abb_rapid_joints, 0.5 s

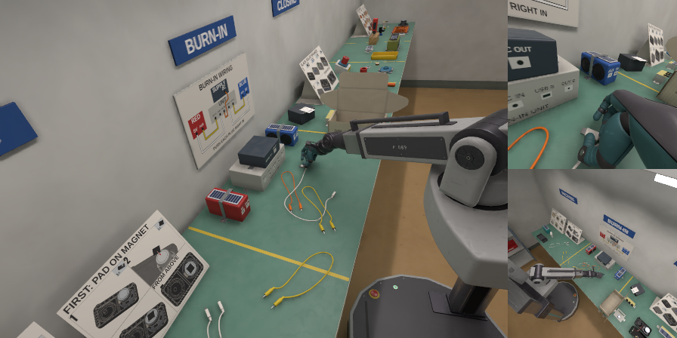R joints 46 67 60 14 -22 25, 534 -428 21, 46 15 -88, 32 -95 1, 10, tips 17 27 104, 18 68 105, 6 37 87, -9 31 78, -19 32 70. Torso joints 702. Base. Camera 373 633 785, 29 -76 -58, -96 -25 -15
MoveAbsJ [45.9,66.8,60.5,13.6,-21.6,24.5], vmax, fine, tool0;
g_MoveTo 10.4;
Set_thumb [17.1,27.0,103.9];
Set_index [17.6,68.1,105.1];
Set_middle [6.4,36.6,86.5];
Set_ring [-9.0,31.0,78.1];
Set_little [-18.7,31.9,70.2];
Set_torso [701.8];
Set_base [0.0,0.0,0.0];

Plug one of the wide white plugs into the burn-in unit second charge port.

MoveAbsJ [45.3,64.8,73.3,13.5,-20.1,25.1], vmax, fine, tool0;
g_MoveTo 9.9;
Set_thumb [17.2,27.6,103.8];
Set_index [17.7,67.9,105.6];
Set_ring [-9.1,30.9,78.0];
Set_little [-18.2,32.1,70.6];
